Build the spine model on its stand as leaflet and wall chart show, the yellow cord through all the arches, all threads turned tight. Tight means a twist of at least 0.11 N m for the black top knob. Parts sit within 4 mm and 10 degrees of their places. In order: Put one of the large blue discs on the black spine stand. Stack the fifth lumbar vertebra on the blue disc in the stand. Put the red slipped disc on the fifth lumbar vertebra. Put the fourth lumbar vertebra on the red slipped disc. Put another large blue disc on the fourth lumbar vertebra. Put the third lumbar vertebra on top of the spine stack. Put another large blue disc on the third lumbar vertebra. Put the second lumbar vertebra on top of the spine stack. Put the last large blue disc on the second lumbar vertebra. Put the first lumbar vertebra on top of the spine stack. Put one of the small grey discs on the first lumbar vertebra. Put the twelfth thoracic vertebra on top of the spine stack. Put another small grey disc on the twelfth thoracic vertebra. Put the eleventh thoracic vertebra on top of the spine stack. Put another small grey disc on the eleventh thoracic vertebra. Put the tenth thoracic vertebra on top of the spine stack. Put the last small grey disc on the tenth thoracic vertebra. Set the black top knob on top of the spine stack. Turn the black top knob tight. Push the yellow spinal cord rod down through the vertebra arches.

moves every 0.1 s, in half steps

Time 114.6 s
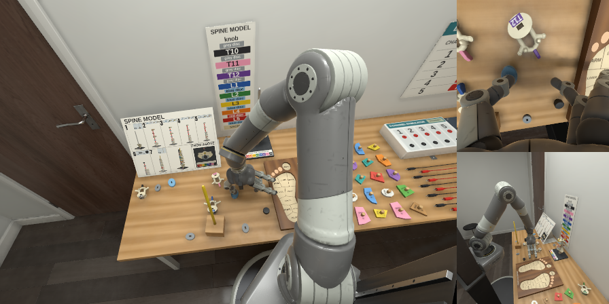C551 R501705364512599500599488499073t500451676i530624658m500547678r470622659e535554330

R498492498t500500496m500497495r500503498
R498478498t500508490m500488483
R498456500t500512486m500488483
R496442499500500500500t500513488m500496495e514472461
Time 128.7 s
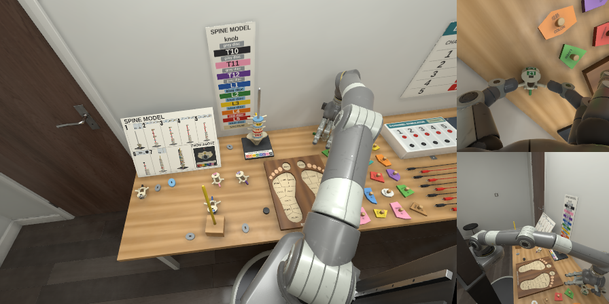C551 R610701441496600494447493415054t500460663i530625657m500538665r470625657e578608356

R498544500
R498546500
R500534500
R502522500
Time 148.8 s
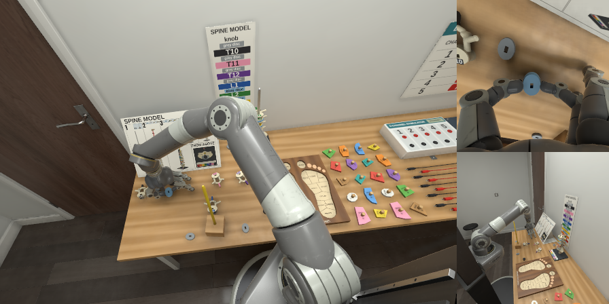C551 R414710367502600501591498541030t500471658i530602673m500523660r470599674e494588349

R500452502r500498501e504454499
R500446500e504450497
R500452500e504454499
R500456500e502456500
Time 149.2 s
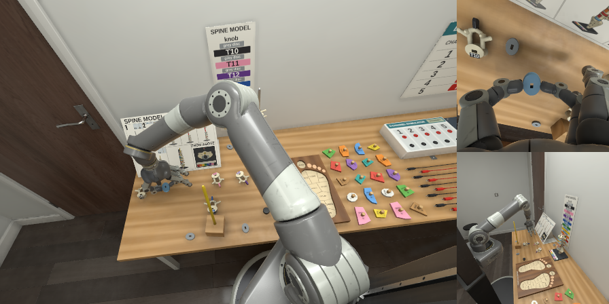C551 R414698367502600501591498541030t500471658i530601674m500523660r470598675e495578349

R500460500e500458500
R500460500e500458500
R500458500e500458500
R500458500e502458500
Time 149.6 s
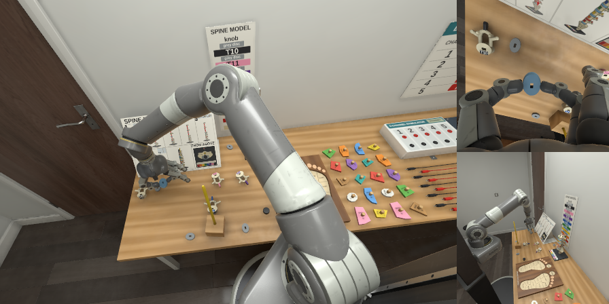C551 R414688367502600501591498541030t500471658i530601674m500523660r470597675e495568349

R500458500e502460500
R500462500e502462500
R500464500e500462500
R500464500e500462502
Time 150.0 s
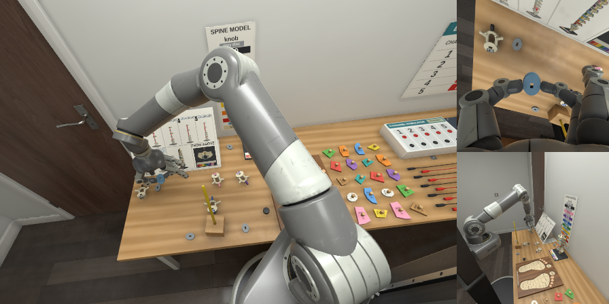C551 R414680367502600501591498541030t500471658i530601674m500523660r470597675e495560349

R500470500e498464502
R500482500e498478502
Re500492500
hold
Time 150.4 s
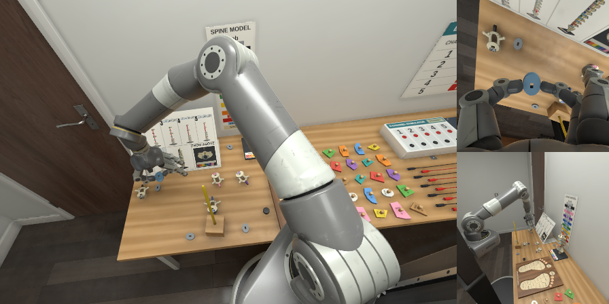C551 R414677367502600501591498541030t500471658i530601674m500523660r470597675e494555349

hold
hold
hold
R511490506
R522476515500504500500
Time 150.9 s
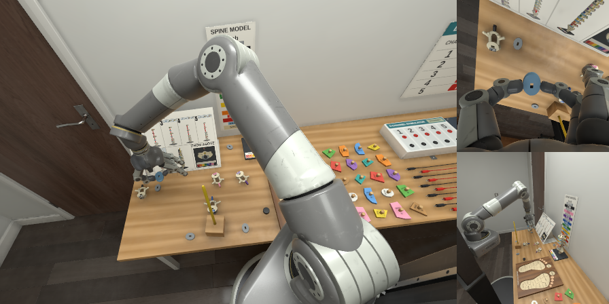C551 R414677367502600501591498541030t500471658i530601674m500523660r470597675e495554349

R542458526500510500500
R562444537500518500500
R580432548498532500500e572446497
R591428555498546500500e578446494
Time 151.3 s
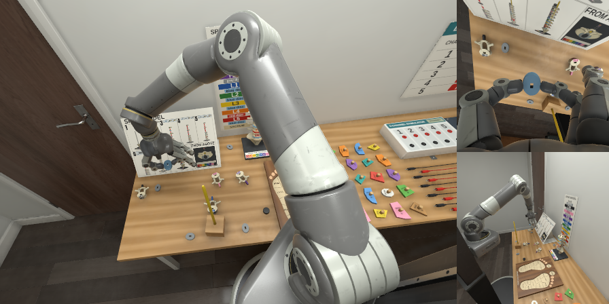C551 R425667374502600501595498531030t500471658i530601674m500523660r470597675e507544349

R596428558500554500500e575446487
R596430558500560498500e568450480
R596430558498562498500e561454477
R596430558498562498500e557456473
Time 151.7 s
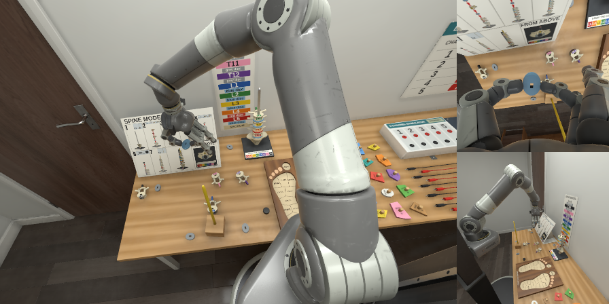C551 R448649388501600500598499483030t500471658i530601674m500523660r470597675e523533345

R598430560500560498500e552460472
R596430560500560498500e546466471
R596430558498562500500e540472472
R596430558498560500500e535476475
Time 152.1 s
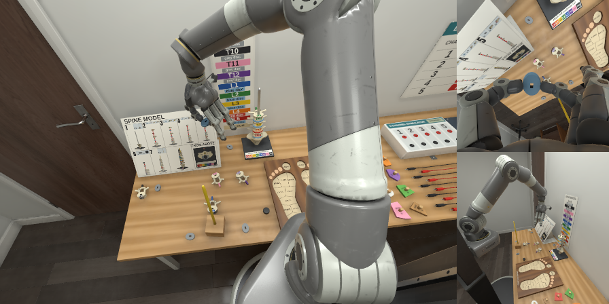C551 R469633401501600499580499440030t500471658i530601674m500523660r470597675e533525338

R596430560500560498500e529480479
R594430561500560498500e526486484
R594432561500560498500e523490488
R598434560500558498500e519496495
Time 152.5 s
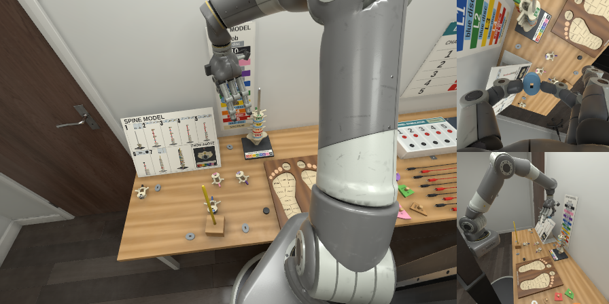C551 R491618414501600498544498410030t500471658i530601674m500523660r470597675e540521334

R596440558500552500500e518502501
R589452555500542500500e516510510
R581468550500528498500e515516516
R565482541500516498500
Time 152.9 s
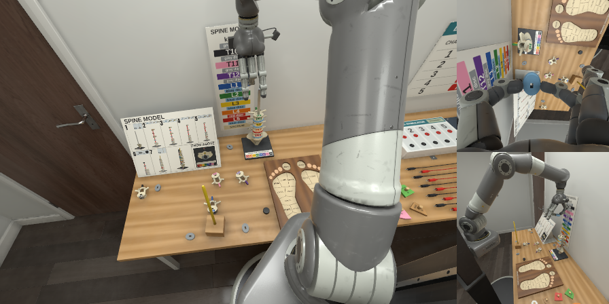C551 R508608425500600498515498401030t500471658i530601674m500523660r470597675e544523336

R545494528
R529498518500502498500
R513500508
hold
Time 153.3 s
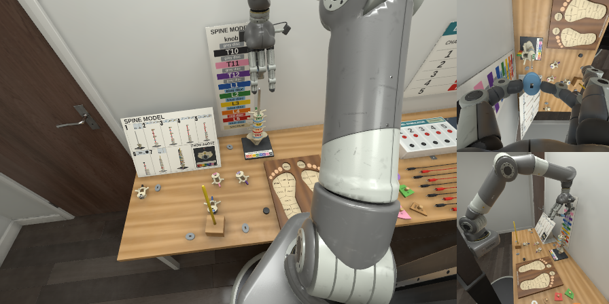C551 R518606431500600497510497400030t500471658i530601674m500523660r470597675e545525338

R500500498502500500500
hold
R500498500
hold
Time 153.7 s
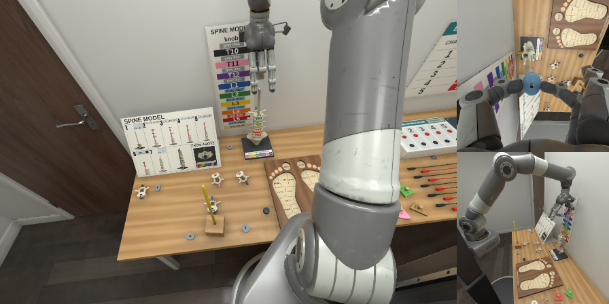C551 R518606430500600498509498400030t500471658i530601674m500523660r470597675e545525338

hold
hold
hold
hold
Re486496498
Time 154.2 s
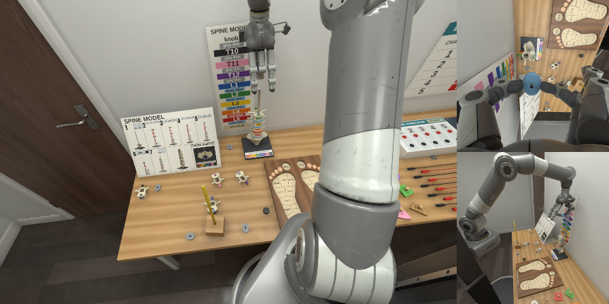C551 R518606431500600498509498400030t500471658i530601674m500523660r470597675e545525338

Re475492496
hold
hold
hold
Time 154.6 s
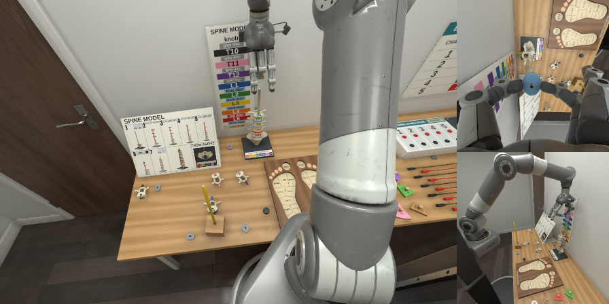C551 R518606431500600498510498400030t500471658i530601674m500523660r470597675e542524337

hold
hold
R502512500500502502500
R508526499
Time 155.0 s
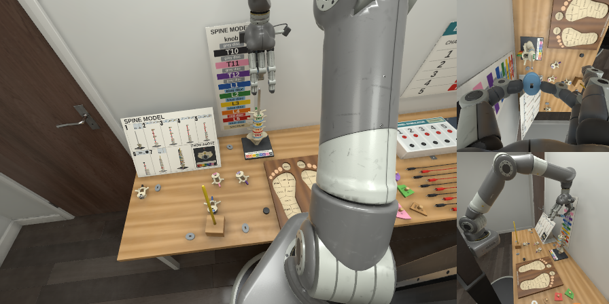C551 R518607430500600498509498400030t500471658i530601674m500523660r470597675e542524337

R510544498503504504500
R510554498503504506500
R506550499
R504540499
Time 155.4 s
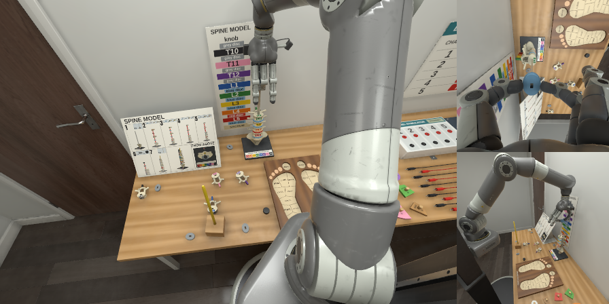C551 R520617430497600499507500400030t500471658i530601674m500523660r470597675e545525338

R500528500
R500516500
R500508500
hold
